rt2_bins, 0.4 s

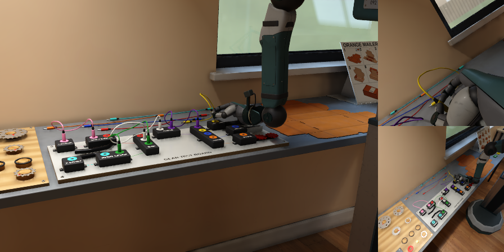R 265 -520 61, 80 -54 -26, -56 -83 1, 0, tips 18 37 105, 19 55 108, 7 45 63. Base. Camera 931 570 426, -45 -84 -31, -88 47 2

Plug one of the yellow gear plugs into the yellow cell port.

0 127 130 126 128 128 128 255 128 128 128 128 127 127 128 128 128 128 128 128
